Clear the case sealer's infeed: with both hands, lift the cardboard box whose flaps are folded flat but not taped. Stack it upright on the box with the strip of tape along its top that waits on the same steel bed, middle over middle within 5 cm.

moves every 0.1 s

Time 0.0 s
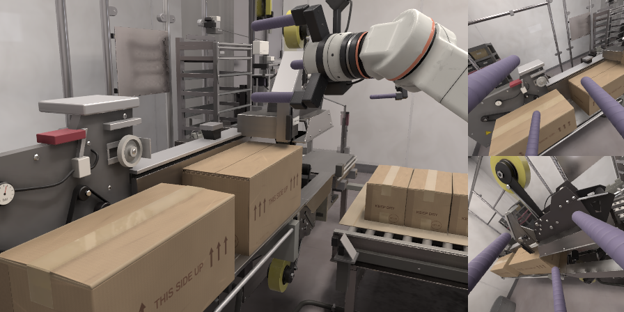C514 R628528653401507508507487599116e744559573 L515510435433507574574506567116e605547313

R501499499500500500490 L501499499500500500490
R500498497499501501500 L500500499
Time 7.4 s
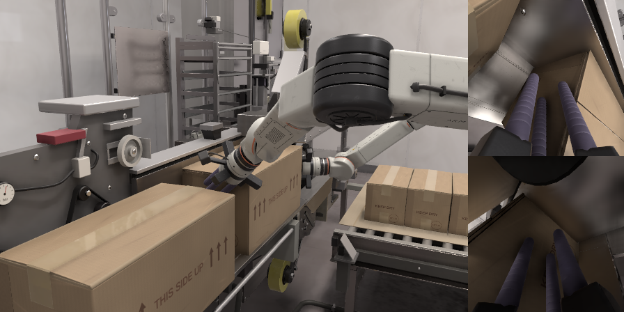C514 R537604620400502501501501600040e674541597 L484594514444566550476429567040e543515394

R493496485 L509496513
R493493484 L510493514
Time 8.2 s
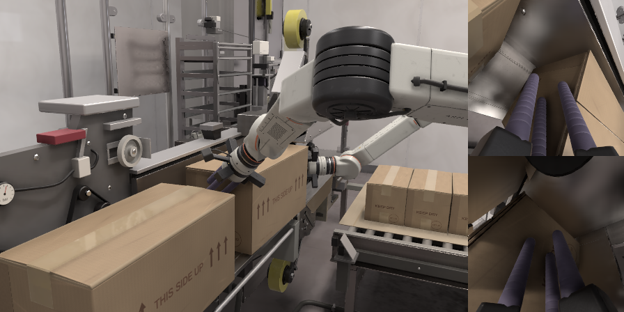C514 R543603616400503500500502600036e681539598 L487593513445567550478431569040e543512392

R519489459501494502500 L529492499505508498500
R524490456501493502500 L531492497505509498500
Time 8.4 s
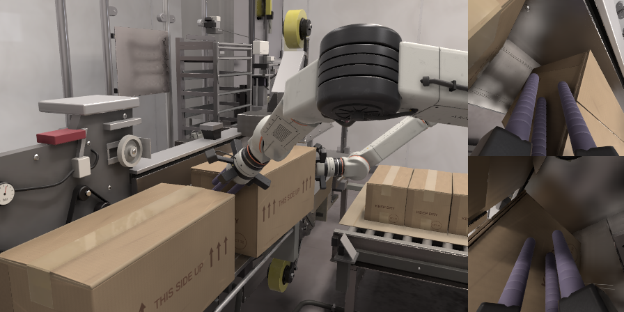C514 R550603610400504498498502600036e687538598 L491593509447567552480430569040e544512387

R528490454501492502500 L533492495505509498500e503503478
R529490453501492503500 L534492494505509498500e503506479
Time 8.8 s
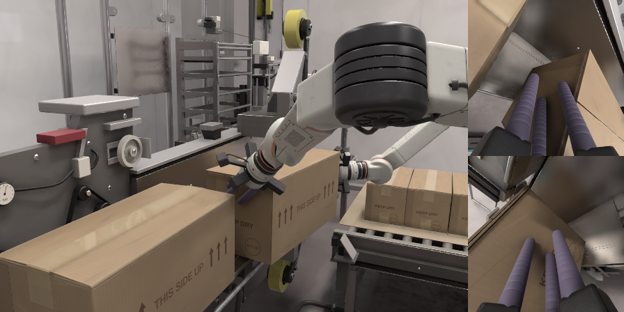C514 R567603596400503492492503600036e702535597 L500593501453567558487430570040e546512375

R526485453502492502500 L532489492505509498500
R523482455502493502500 L530485492505509498500
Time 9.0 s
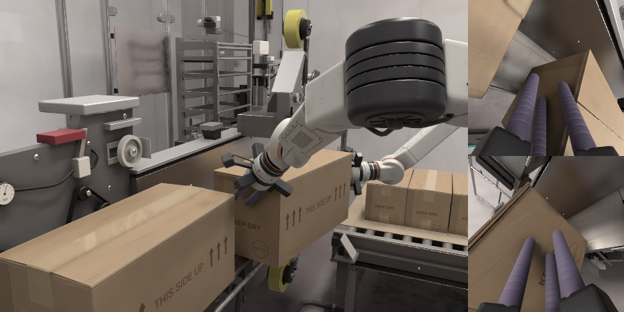C514 R574602589401503489489502599036e710534596 L504591497456567560490430570040e548512369

R517478459501493502500 L526481494505508498500
R510475464501493502500 L522479497505507498500
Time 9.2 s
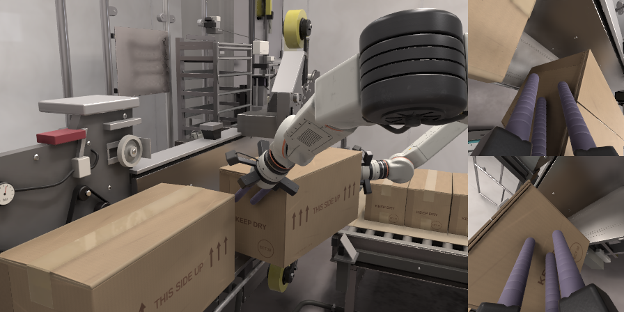C514 R580599584401503486486503599037e717533594 L507589493459566562492429570039e550510364

R503476471 L519479501505506498500
R498479477501496502500 L516481504505505498500
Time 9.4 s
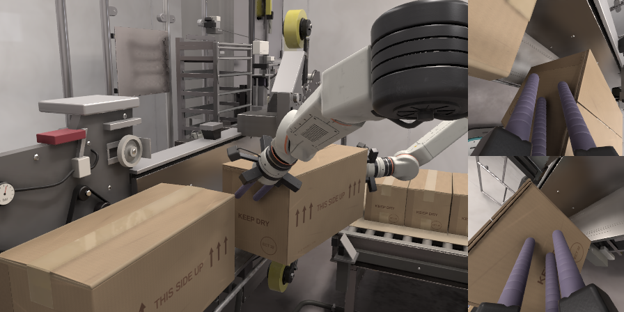C514 R582596581401503484485503599037e721532593 L509586491461566564494429570039e552508361

R494483481
R492488485 L512491510
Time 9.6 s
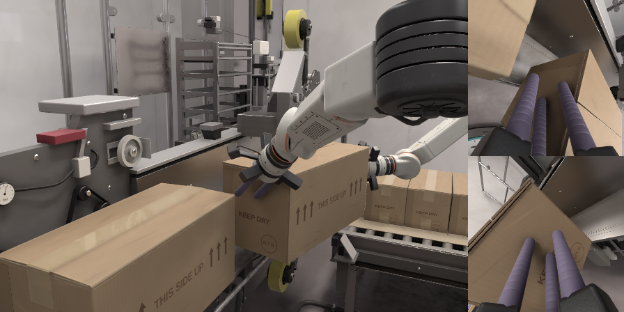C514 R582595580401503484484503599037e723532592 L509585491461566564494429570039e552507359

L513493510504503498500
L513492510
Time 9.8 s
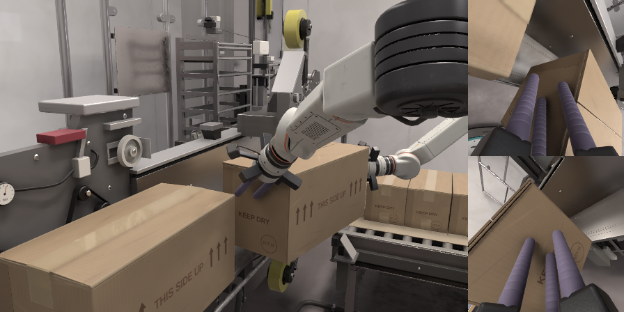C514 R582595580401503484484503599037e723532592 L509585491461566564494429570039e553507359

hold
R492488485 L513491509
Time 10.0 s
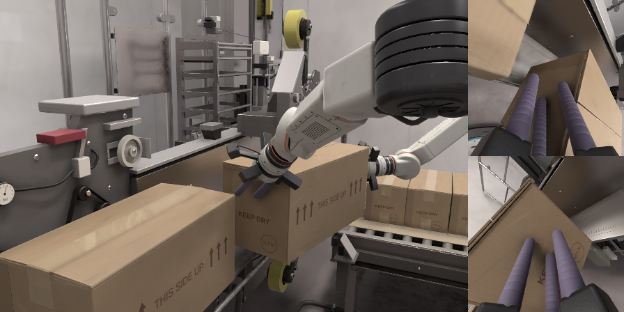C514 R582595580401503484484503599037e723532592 L509585491461566564494429570039e553507359

R493483483502496502500 L514486507504504498500
R494475480 L514478505505505497500
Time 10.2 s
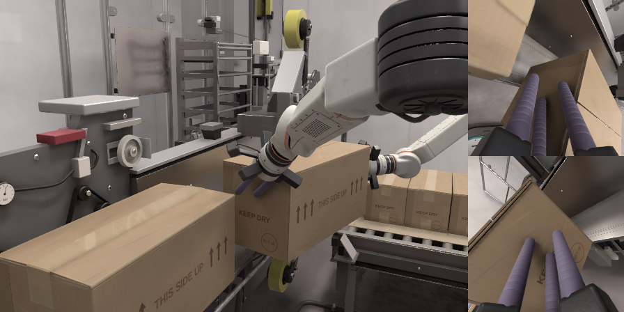C514 R583593579402502482483503598037e724532592 L509583490462566565494428570039e553506359

R494464479501496502500 L514468503505505497500e507489492
R493456478501495501500 L514459501506505497500
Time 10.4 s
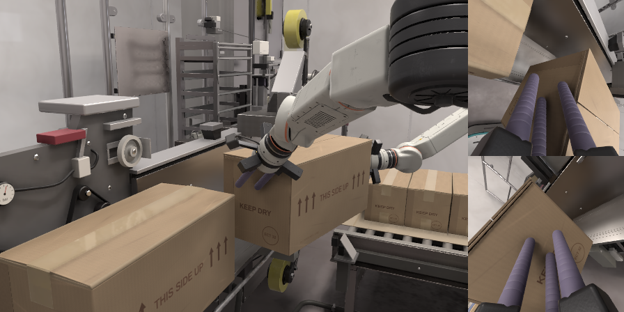C514 R583587577402502481481503598037e727532590 L509577489465566566494428569039e555504356

R490448479501495501500 L512451501506505497500
R486443479501495502500 L508446501506505497500
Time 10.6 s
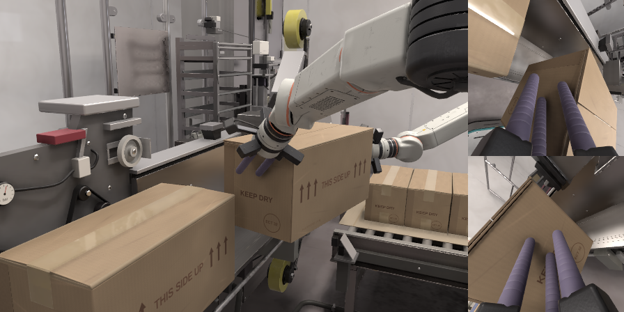C514 R582578576402503479479503598037e732531588 L509567486467566568494427568039e558500353

R482440479501494502500 L505443500507504497500e510493488
R479439478501494502500 L503443498507504498500e509499487
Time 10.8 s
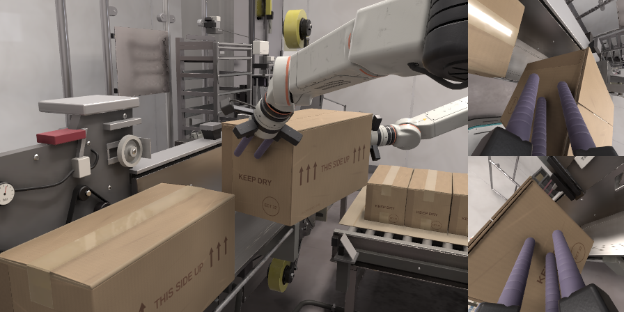C514 R580567574403502476476503597037e734531587 L508556484469565570494426567039e561498349

R475440475502494502500 L499444494506503498500e508500489
R473442471502494502500 L496446491506502498500
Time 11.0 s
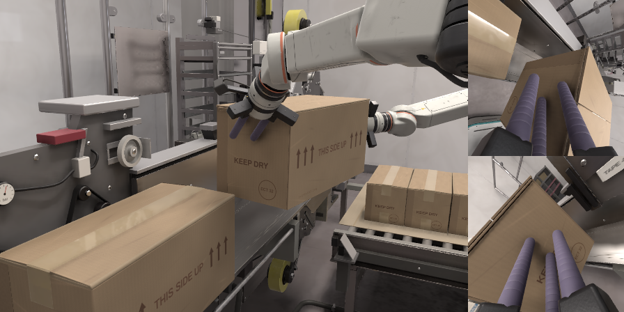C514 R575556572404502473473503596037e733530587 L505546481471564571493425566039e564498346

R469446466501494501500 L493450486
R466452462501494501500 L490455481505501499500
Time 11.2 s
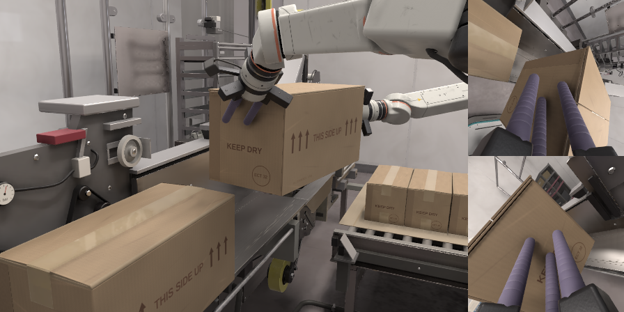C514 R569547567404502471471503596037e729529590 L501536475471564571493424565038e566498343

R462459457501494502500 L486463477505500500500
R460467454502494502500 L483471474504499500500
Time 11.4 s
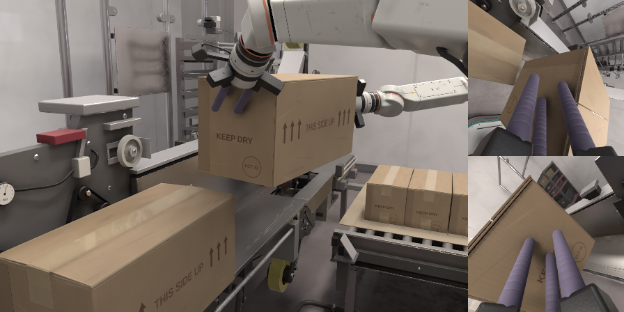C514 R561541561405502468468503595037e722528593 L495531467469563571491424564038e568499340

R460476453501493501500 L483479474503499500500
R462482454501494501500 L485485476503499501500
